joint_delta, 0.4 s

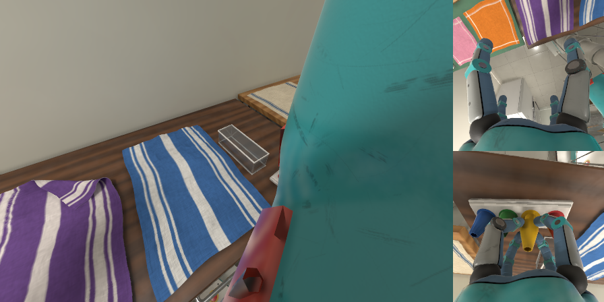R joints 1 88 -82 137 2 -55 63, 83 -421 892, 11 -11 -99, 90 43 6, 25, tips 0 -18 123, 20 0 122, 0 21 122, -19 0 123. L joints 79 64 -44 109 -76 113 -25, 405 260 1310, 0 0 -100, 0 -100 0, 126, tips 0 73 123, 73 0 123, 0 -73 123, -73 0 123. Torso joints 633. Base. Head -60 45. Camera 117 -70 1229, 36 -61 -71, -86 -51 0

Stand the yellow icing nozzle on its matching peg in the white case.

R496470500465494506498486t500501499i498500499m500497499r502500499 B500500500 E500500
